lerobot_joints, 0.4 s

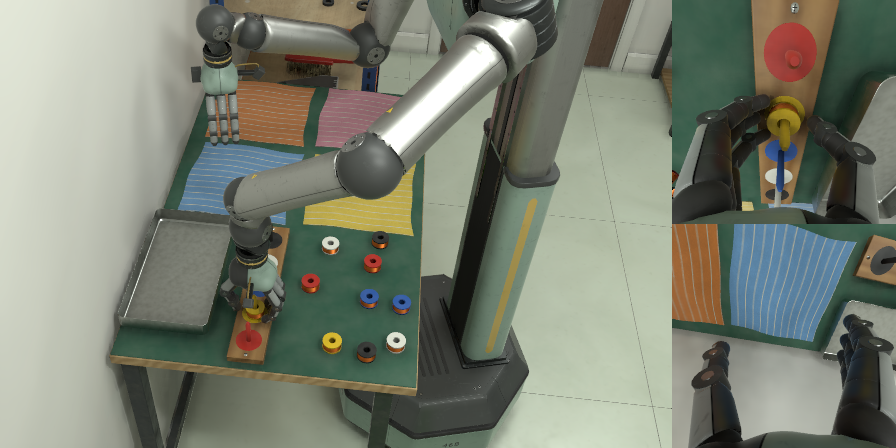R joints 18 -5 -10 95 -4 -114 -76, 543 -134 197, 0 0 -100, 0 100 0, 126, tips 0 -75 145, 23 74 147, 0 74 147, -23 74 147. L joints 69 37 -111 75 -53 -8 -67, 516 280 36, 0 -1 -100, 96 -27 0, 53, tips 0 36 145, 23 -24 146, 0 -35 147, -23 -23 146. Torso joints 901. Base. Camera 574 1286 1294, -15 -69 -71, -99 17 4
{"right_j1.pos": 17.8, "right_j2.pos": -4.8, "right_j3.pos": -9.9, "right_j4.pos": 95.4, "right_j5.pos": -3.8, "right_j6.pos": -113.7, "right_j7.pos": -75.6, "right_grip.pos": 100, "right_thumb_x.pos": 0.0, "right_thumb_y.pos": -75.3, "right_thumb_z.pos": 145.1, "right_index_x.pos": 23.0, "right_index_y.pos": 73.6, "right_index_z.pos": 146.7, "right_middle_x.pos": 0.0, "right_middle_y.pos": 73.6, "right_middle_z.pos": 146.7, "right_ring_x.pos": -23.0, "right_ring_y.pos": 73.6, "right_ring_z.pos": 146.7, "left_j1.pos": 68.8, "left_j2.pos": 37.4, "left_j3.pos": -110.9, "left_j4.pos": 75.2, "left_j5.pos": -53.0, "left_j6.pos": -7.7, "left_j7.pos": -67.1, "left_grip.pos": 42, "left_thumb_x.pos": 0.0, "left_thumb_y.pos": 36.3, "left_thumb_z.pos": 144.8, "left_index_x.pos": 23.0, "left_index_y.pos": -24.2, "left_index_z.pos": 146.1, "left_middle_x.pos": 0.0, "left_middle_y.pos": -34.9, "left_middle_z.pos": 146.8, "left_ring_x.pos": -23.0, "left_ring_y.pos": -22.7, "left_ring_z.pos": 146.2, "t1.pos": 900.9, "forward.pos": 0.0, "left.pos": 0.0, "turn_left.pos": 0.0}

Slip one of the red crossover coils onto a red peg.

{"right_j1.pos": 17.8, "right_j2.pos": -4.8, "right_j3.pos": -9.9, "right_j4.pos": 95.4, "right_j5.pos": -3.8, "right_j6.pos": -113.7, "right_j7.pos": -75.6, "right_grip.pos": 100, "right_thumb_x.pos": 0.0, "right_thumb_y.pos": -75.3, "right_thumb_z.pos": 145.1, "right_index_x.pos": 23.0, "right_index_y.pos": 73.6, "right_index_z.pos": 146.8, "right_middle_x.pos": 0.0, "right_middle_y.pos": 73.6, "right_middle_z.pos": 146.8, "right_ring_x.pos": -23.0, "right_ring_y.pos": 73.6, "right_ring_z.pos": 146.8, "left_j1.pos": 68.8, "left_j2.pos": 37.4, "left_j3.pos": -110.9, "left_j4.pos": 75.2, "left_j5.pos": -52.9, "left_j6.pos": -7.7, "left_j7.pos": -67.1, "left_grip.pos": 47, "left_thumb_x.pos": 0.0, "left_thumb_y.pos": 39.3, "left_thumb_z.pos": 144.9, "left_index_x.pos": 23.0, "left_index_y.pos": -37.2, "left_index_z.pos": 146.1, "left_middle_x.pos": 0.0, "left_middle_y.pos": -37.4, "left_middle_z.pos": 146.8, "left_ring_x.pos": -23.0, "left_ring_y.pos": -37.7, "left_ring_z.pos": 146.2, "t1.pos": 900.9, "forward.pos": -0.2, "left.pos": 0.0, "turn_left.pos": 0.0}
